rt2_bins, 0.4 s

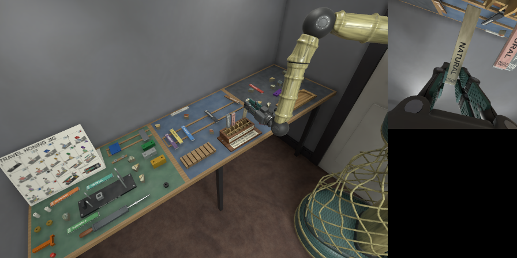R 769 63 210, 93 -36 8, 37 93 0, 24. Base. Camera 415 940 954, 49 -52 -71, -80 -59 -11

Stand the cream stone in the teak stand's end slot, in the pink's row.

0 128 128 124 128 128 128 222 128 128 128
